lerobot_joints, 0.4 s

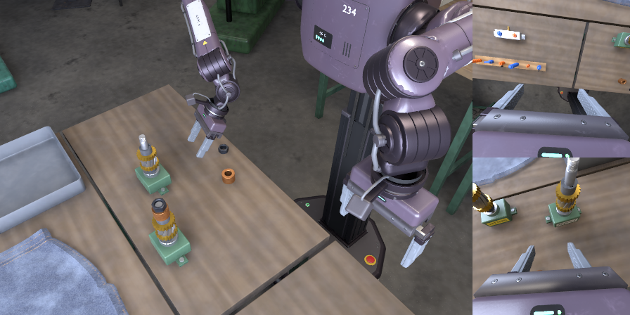R joints 78 56 -110 123 -54 -54 -21, 440 -216 140, 53 -12 -84, -23 -97 0, 66. L joints -20 140 15 92 -73 46 116, 475 410 446, 0 0 -100, 0 -100 0, 110. Torso joints 860. Base. Camera 847 573 993, -40 -57 -72, -79 61 -4
{"right_j1.pos": 77.6, "right_j2.pos": 56.1, "right_j3.pos": -110.5, "right_j4.pos": 123.0, "right_j5.pos": -54.3, "right_j6.pos": -53.8, "right_j7.pos": -21.3, "right_grip.pos": 60, "left_j1.pos": -20.3, "left_j2.pos": 140.5, "left_j3.pos": 14.9, "left_j4.pos": 92.1, "left_j5.pos": -72.6, "left_j6.pos": 45.8, "left_j7.pos": 115.8, "left_grip.pos": 100, "t1.pos": 860.1, "forward.pos": 0.0, "left.pos": 0.0, "turn_left.pos": 0.0}

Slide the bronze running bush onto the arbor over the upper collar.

{"right_j1.pos": 67.7, "right_j2.pos": 44.5, "right_j3.pos": -112.1, "right_j4.pos": 120.1, "right_j5.pos": -54.3, "right_j6.pos": -65.0, "right_j7.pos": -13.7, "right_grip.pos": 60, "left_j1.pos": -20.2, "left_j2.pos": 140.5, "left_j3.pos": 14.9, "left_j4.pos": 92.1, "left_j5.pos": -72.6, "left_j6.pos": 45.8, "left_j7.pos": 115.8, "left_grip.pos": 100, "t1.pos": 860.1, "forward.pos": 0.0, "left.pos": 0.1, "turn_left.pos": 0.0}
